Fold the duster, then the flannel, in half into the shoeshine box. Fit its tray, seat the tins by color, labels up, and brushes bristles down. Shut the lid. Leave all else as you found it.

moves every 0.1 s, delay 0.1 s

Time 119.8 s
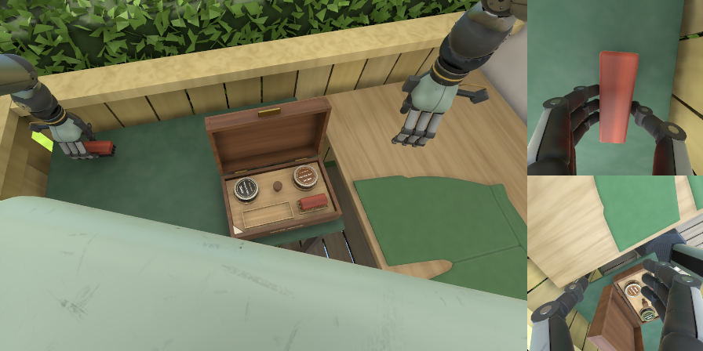C564 R586623347500600500480500402078t500451645i523547647m500547647r477547647e621527287 L359676361500600499495501600038t500529645i523472646m500472646r477473646e377559305 E512564

L546486475
L548493474500498499500
L550496473500498499500
L549497473499498500500
L549497473499498500500
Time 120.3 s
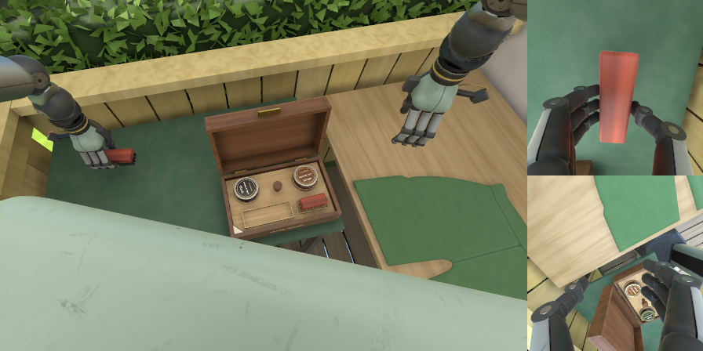C564 R586623347500600500480500402078t500451645i523547647m500547647r477547647e621527288 L384670348500600499492501600038t500529645i523472646m500472646r477473646e368553293 E512564

L550496473500498499500
L549496473500497499500
L549497472
L550497472499498500500
L549497473500498500500e511501518
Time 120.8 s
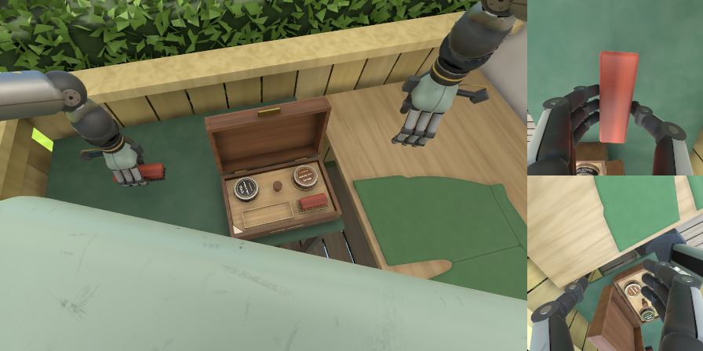C564 R586623348500600500480500402078t500451645i523547647m500547647r477547647e621527288 L411669334500600498487502599038t500529645i523472646m500472646r477473646e368554292 E512564

L549497473500498499500
L550496473500498499500
L550497473499498499500
L550497476499498500500
L552498479500498500500e535509538
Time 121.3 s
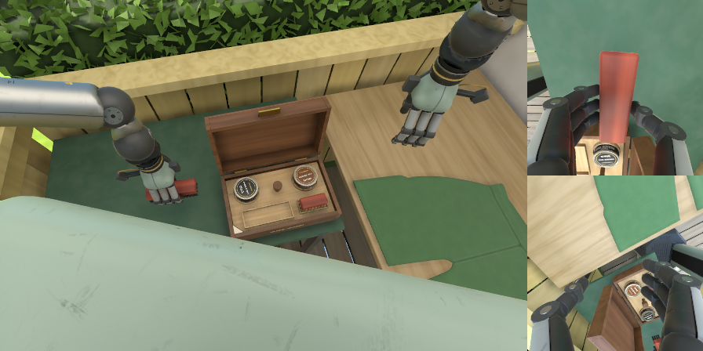C564 R586623348500600500480500402078t500451645i523547647m500547647r477547647e621527288 L438667321500600498483502599038t500529645i523472646m500472646r477473646e376556304 E512564

L552498481500498500500e542509539
L554498483500498499500e547511537
L553498485499498499500
L554499486
L554499488500498500500
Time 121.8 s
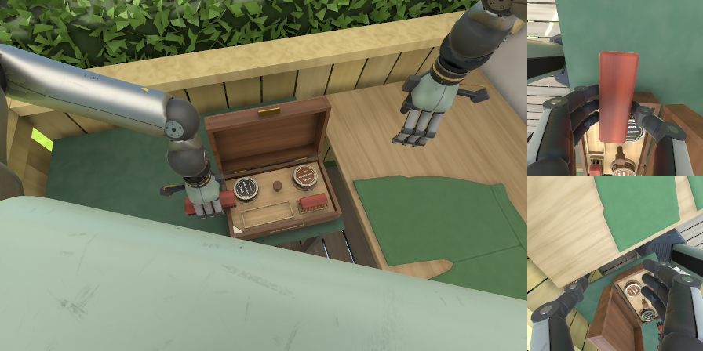C564 R586623347500600500480500402078t500451645i523547647m500547647r477547647e620527287 L467666312501600498480502598038t500529645i523472646m500472646r477473646e399562324 E512564

L554499489
L554500489501498500500e562509517
L550503492504499499500e559505512
L543507495507499498500e559499507
L531508498508499498500e546499503
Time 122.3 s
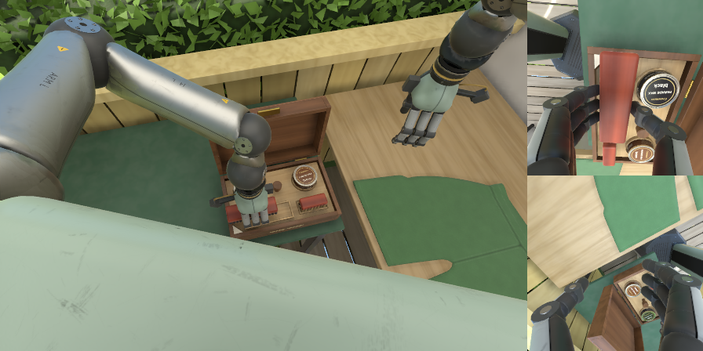C564 R586623347500600500480500402078t500451645i523547647m500547647r477547647e620527287 L493667308501600501478499597038t500529645i523472646m500472646r477473646e431568335 E512564

L519507500507500499500
L508504500504500499500
L502501500502500499500
hold
hold
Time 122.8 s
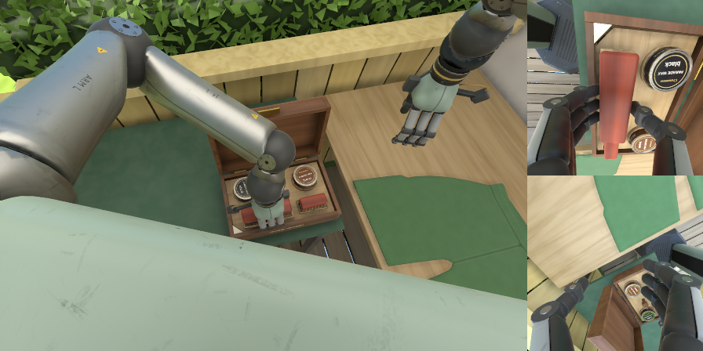C564 R586623347500600500480500402078t500451645i523547647m500547647r477547647e620527287 L503670308502599511477490597038t500529645i523472646m500472646r477473646e445568336 E512564

hold
hold
L499500499
L498500499
hold
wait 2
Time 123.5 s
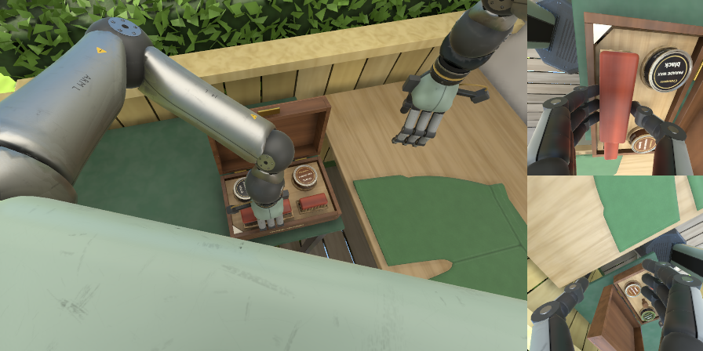C564 R586623347500600500480500402078t500451645i523547647m500547647r477547647e620527287 L502671308502599511477490597038t500529645i523472646m500472646r477473646e445568336 E512564

L498503500
L497506501500500501500
L497506500
L498504499
L498502498
L497501497
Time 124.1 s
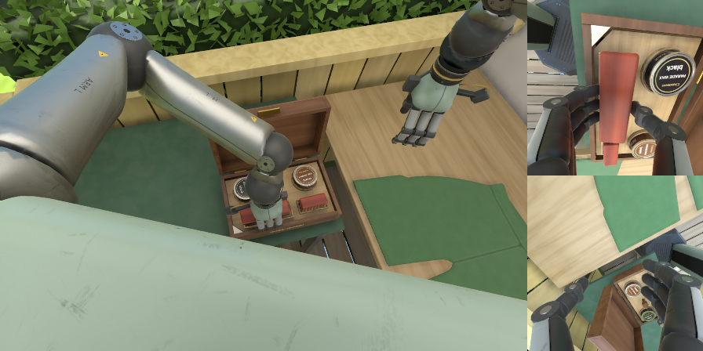C564 R586623347500600500480500402078t500451645i523547647m500547647r477547647e620527287 L501673308501599511477490597038t500529645i523472646m500472646r477473646e445570335 E512564

L498502498498500500500
L499504501494500501500
L501505504492500501500
L502505504491500500500
L501503502494500500500
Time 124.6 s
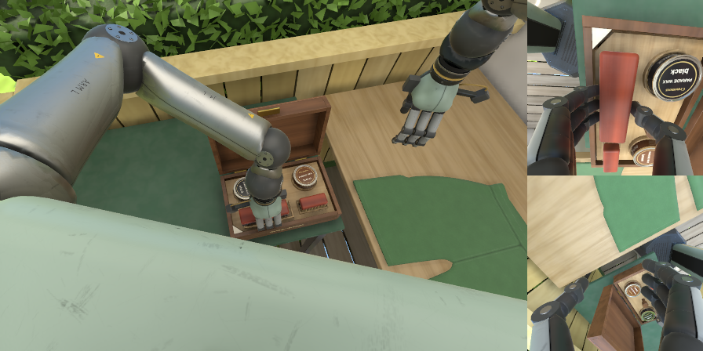C564 R586623347500600500480500402078t500451645i523547647m500547647r477547647e620527287 L501675309500600504477497597038t500529645i523472646m500472646r477473646e442570335 E512564

hold
L499500499
hold
hold
L501499500
L503499500
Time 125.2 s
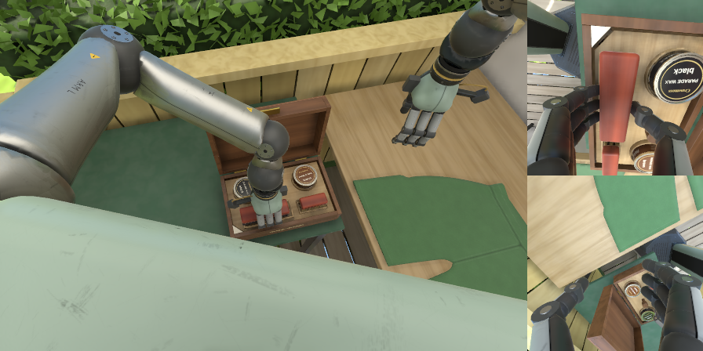C564 R586623347500600500480500402078t500451645i523547647m500547647r477547647e620527287 L501676309500600498477502597038t500529645i523472646m500472646r477473646e441571335 E512564

L505499500
L504500500500500499500
L502501500500500498500
L500502499501500497500
L499503499501500497500
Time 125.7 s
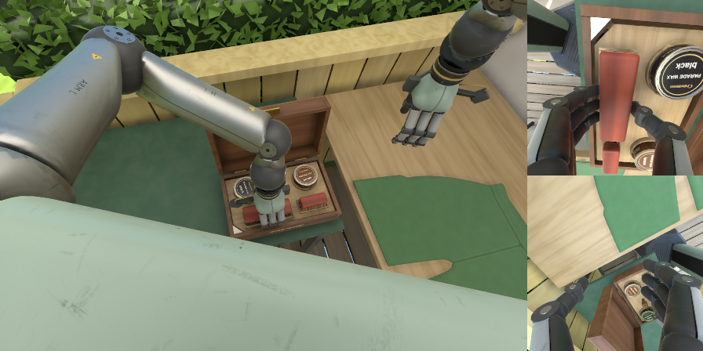C564 R586623347500600500480500402078t500451645i523547647m500547647r477547647e620527287 L503676310502600498477502597038t500529645i523472646m500472646r477473646e442571335 E512564

L499503499
L499503499
L499499499
hold
hold
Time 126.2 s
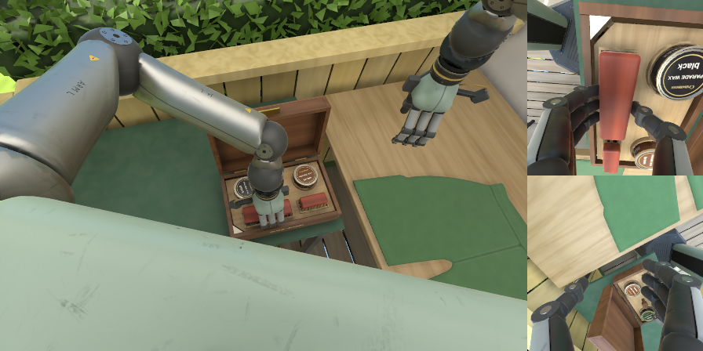C564 R586623347500600500480500402078t500451645i523547647m500547647r477547647e620527288 L503676310503600499477502597038t500529645i523473646m500473646r477473646e440572335 E512564

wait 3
R498499501 L499500500500499499500t500486496i500508498m500509498r500509498
R495499503 Lt500496499i500502499m500503499r500503499
R492498505500499500500 L499500499t500501500i500499500m500499500r500499500
R491498507
R489497510500498500500 L500500499500499500500i500499500m500499500r500499500
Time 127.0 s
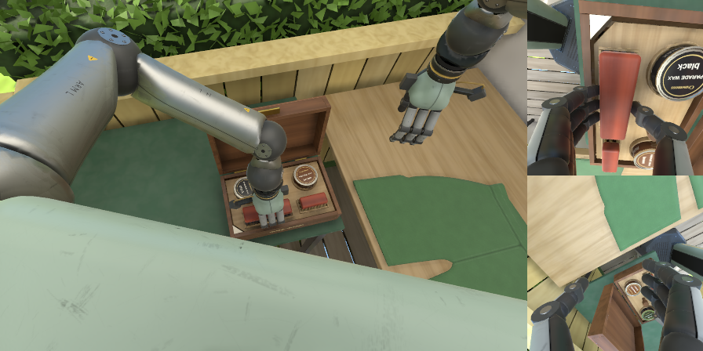C564 R584623349500600500481500402078t500451645i523547647m500547647r477547647e619527289 L503677310504600499476502597041t500530645i523472646m500472646r477472646e440572335 E512564

R486497512500498500500 Lt500501500i500499500m500499500r500499500
R483497515500498500500 Lt500503500i500497500m500496500r500496500
R482497517500498500500 L499499499500499500500t500508500i500493500m500492500r500493500
R481496517501497500500 L499496499t500511500i500490500m500490500r500490500
R481495517501497500500 L499490499t500509500
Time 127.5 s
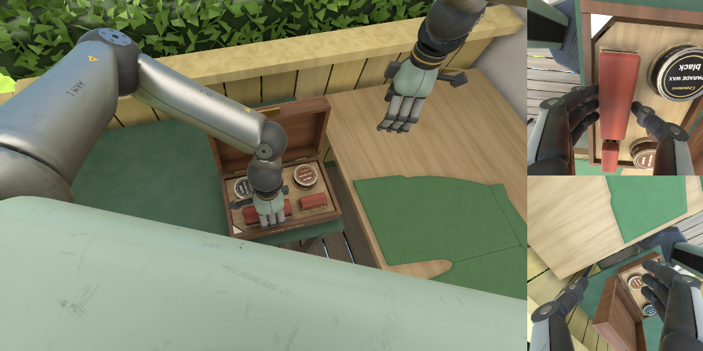C564 R577622357500600499485499401078t500451645i523547647m500547647r477547647e610526296 L503677310504600499475502597047t500533645i523468646m500468646r477468647e440572335 E512564

R481495517500498500500 L498478499501501501500t500505500
R481496518500498500500 L494469500501502502500
R481496518501497500500 L479471503501502502500
R480496517 L463478506
R480496517500498500500 L452485508
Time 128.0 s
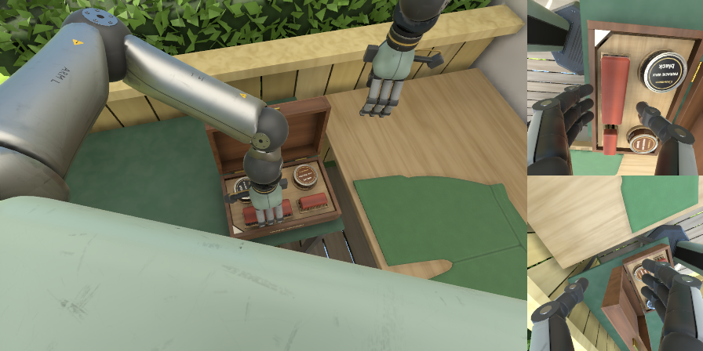C564 R568620366500600500489500401078t500451645i523547647m500547647r477547647e598526303 L501666310502600500477501597063t500541645i523460646m500460646r477461647e437564336 E512564

R480496518500497500500 L448490509e447484490
R481496517501497500500 L449493508
R482496516501498500500 L450493509
R485496515500498500500 L449493509
R486497513500498500500 L449493508
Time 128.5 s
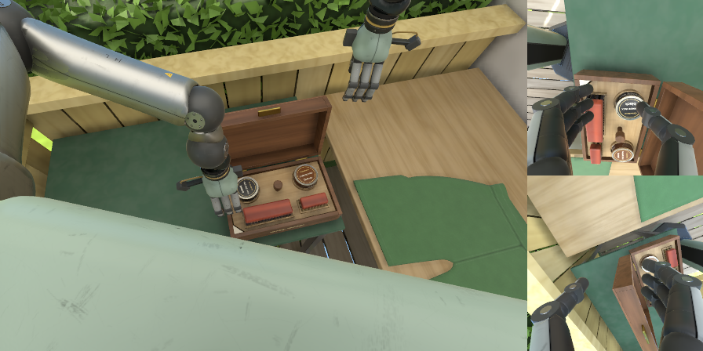C564 R556617376500600500494500400078t500451645i523547647m500547647r477547647e583527309 L473659315502600500477500597063t500541645i523460646m500460646r477460646e407556329 E512564

R488497510 L452493508501499501500
R491498508501499500500 L458494507e462490470
R495499505 L469496505500500501500e472491477
R498499503500499500500 L480497503
L491498501
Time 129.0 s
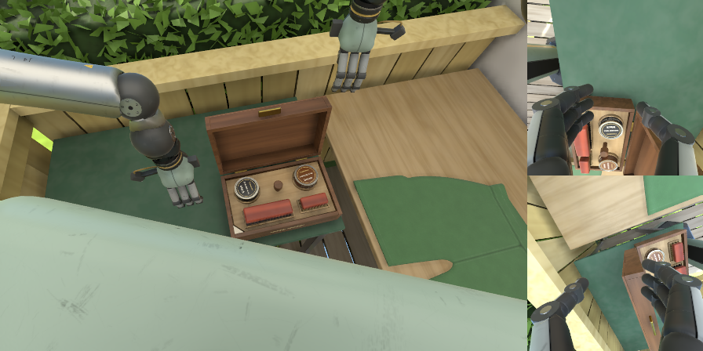C564 R551616383500600500497500400078t500451645i523547647m500547647r477547647e573529313 L449656319502600500476500597063t500541645i523460646m500460646r477460647e384551313 E512564

hold
R500500498
hold
hold
hold
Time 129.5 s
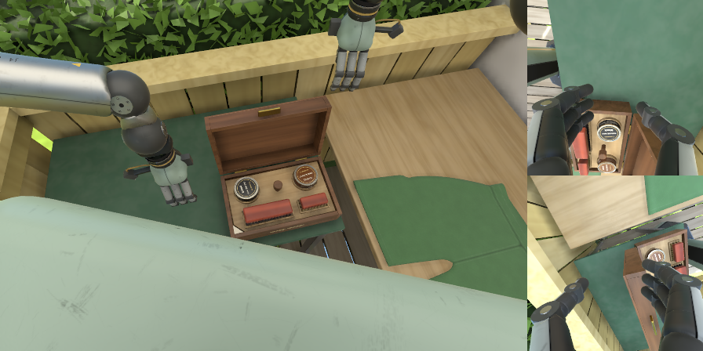C564 R550616383500600500497500400078t500451645i523547647m500547647r477547647e570530313 L446656320501600500476500597063t500541645i523460646m500460646r477460647e381551311 E512564

R502499498
L502499499
R502500498
hold
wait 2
R501499498 B496500505
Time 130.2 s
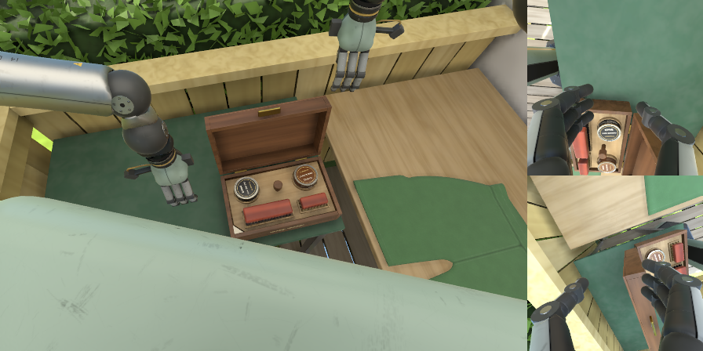C564 R550616383500600500497500400078t500451645i523547647m500547647r477547647e571530313 L447656320501600500476500597063t500541645i523460646m500460646r477460646e382551311 E512564

B486501518
B473501536
B461501551
L497499494 B454501560
B454502559
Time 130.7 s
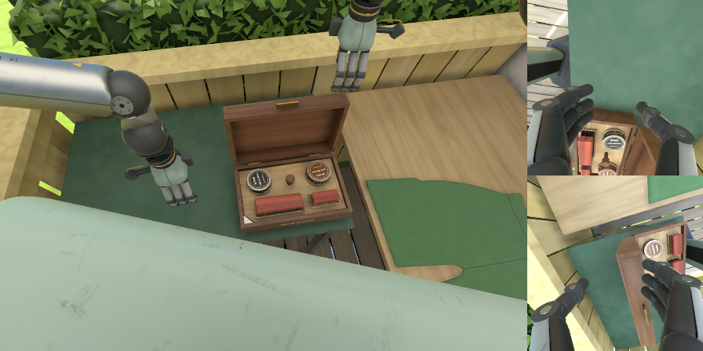C564 R550617382500600500497500400078t500451645i523547647m500547647r477547647e571529310 L446656318501600500476501597063t500541645i523460646m500460646r477460647e380551309 E512564

B461502551
B472501537
B487500519
hold
hold
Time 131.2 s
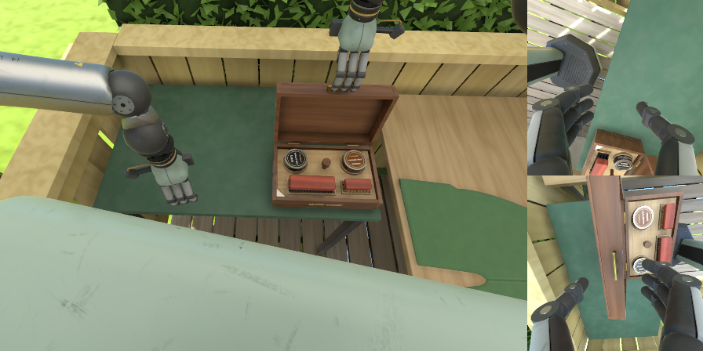C564 R551616384501600500497500400078t500451645i523547647m500547647r477547647e572530314 L447656320501600501476500597063t500541645i523460646m500460646r477460646e382551312 E512564

hold
hold
hold
hold
hold
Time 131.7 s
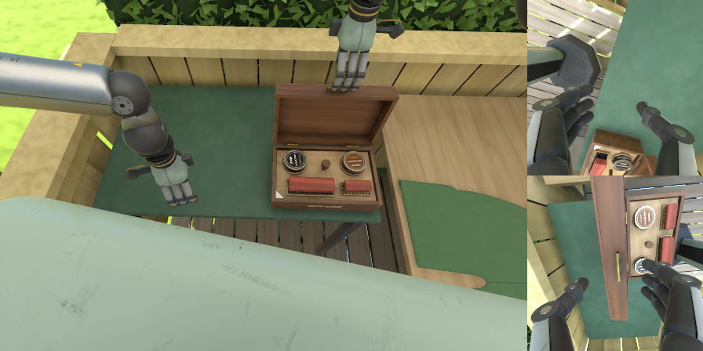C564 R550616383500600500497500400078t500451645i523547647m500547647r477547647e572529313 L447656319501600500476500597063t500541645i523460646m500460646r477460646e382551311 E512564

hold
hold
L509500499500501500500t500501500
L520500500t500502500i500499500m500499500r500499500
L534501503500502500500
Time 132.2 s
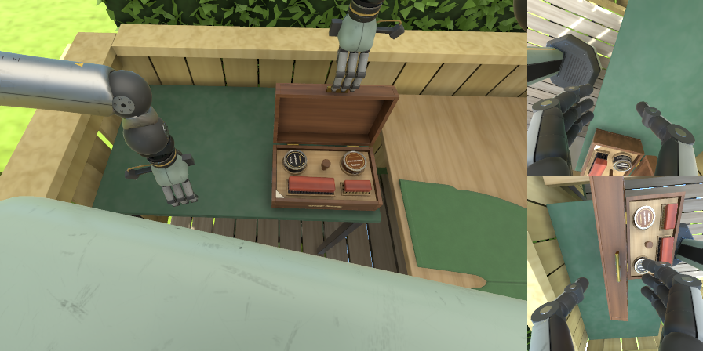C564 R551616383500600500497500400078t500451645i523547647m500547647r477547647e571530312 L447656320501600500476500597063t500541645i523460646m500460646r477460646e383551312 E512564

L545502505500504500500
L553502505500505500500r500499500
L556502505500504500500e558502533
L556502504500504500500
L555501504500505500500
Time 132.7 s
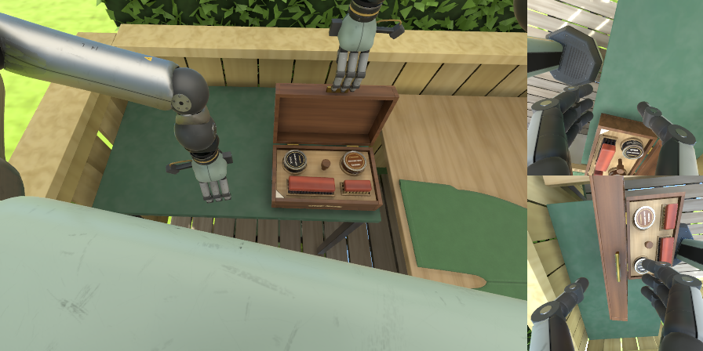C564 R551616383500600500497500400078t500451645i523547647m500547647r477547647e571529312 L472657323501600500483500599065t500542645i523460646m500460646r477460646e406553329 E512564

L556502505500505500500
L556502505501504500500
L556502505501504500500
L556502505500504500500
L555503506500505500500e554502500
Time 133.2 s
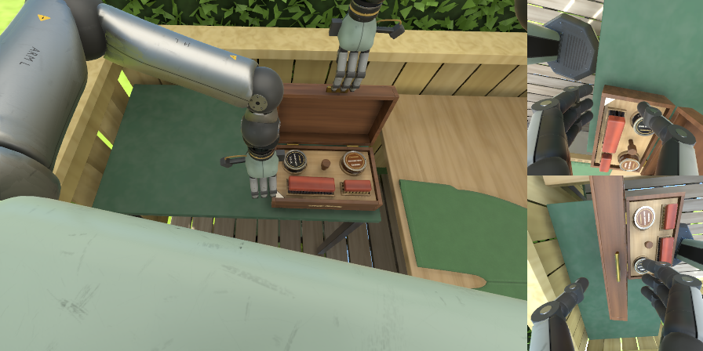C564 R550616383500600500497500400078t500451645i523547647m500547647r477547647e571529312 L502658327500600500491500600065t500542645i523460646m500460646r477459646e437557337 E512564

L554503506500505499500
L552504505501504499500
L547507504501503500500
L534508503
L522508502
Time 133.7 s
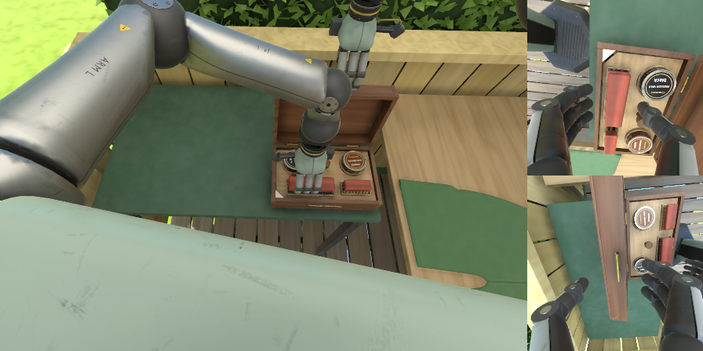C564 R550616383500600500497500400078t500451645i523547647m500547647r477547647e571529312 L528660330500600500499500600065t500542645i523460646m500460646r477459646e465559335 E512564

L509505500500500499500
hold
hold
hold
hold
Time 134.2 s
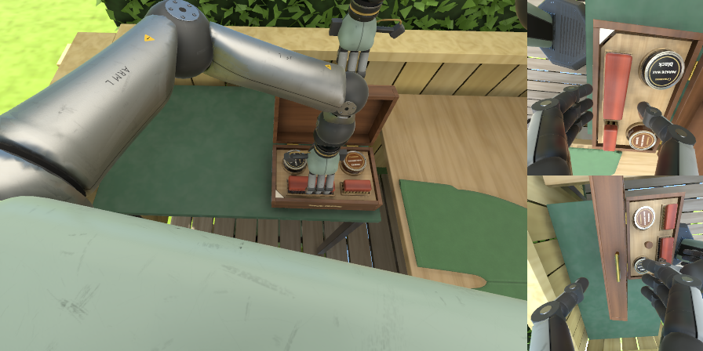C564 R550616383500600500497500400078t500451645i523547647m500547647r477547647e571529312 L536663331500600500499500600065t500542645i523460646m500460646r477459646e470561333 E512564

hold
hold
L499499500
hold
hold
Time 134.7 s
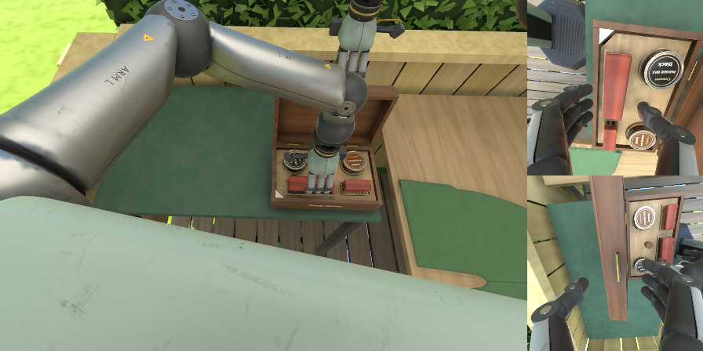C564 R550616383500600500497500400078t500451645i523547647m500547647r477547647e571529312 L536663331500600500499500600065t500542645i523460646m500460646r477459646e470560333 E512564

hold
L499506499t500496500i500504500m500504500r500504500
L499512499t500497500i500502500m500501500r500501500
L498519499500501500500t500490499i500505500m500505500r500505500
L498523499t500498500i500502500m500502500r500502500
L499521498500501500500t500496500i500503500m500503500r500503500
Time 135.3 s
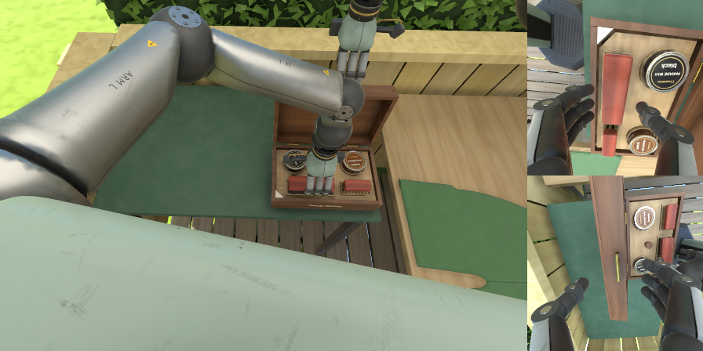C564 R550616383500600500497500400078t500451645i523547647m500547647r477547647e571529313 L536668332500600500500500600060t500539645i523462646m500462646r477461647e470563333 E512564

L500514499t500501500i500501500m500501500
L500507499r500501500
Lt500501500
hold
hold
Lt500497500i500503500m500503500r500503500
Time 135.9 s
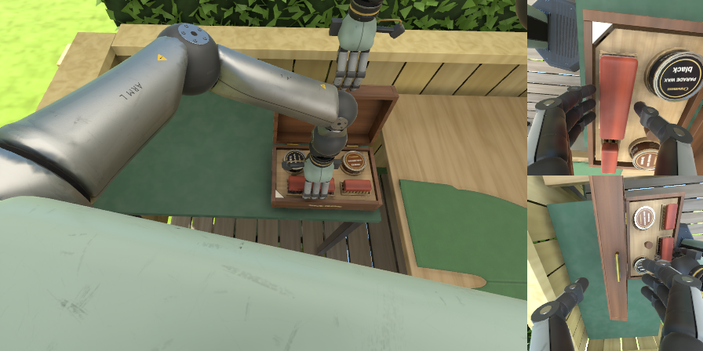C564 R550616383500600500497500400078t500451645i523547647m500547647r477547647e571529312 L536675331500600500501500600056t500537645i523464646m500464646r477464647e472567331 E512564

Lt500495500i500505500m500505500r500505500
hold
Lt500495500i500505500m500505500r500505500
Lt500495500i500505500m500505500r500505500
Lm500505500r500505500
Lt500495500i500505500m500505500r500505500
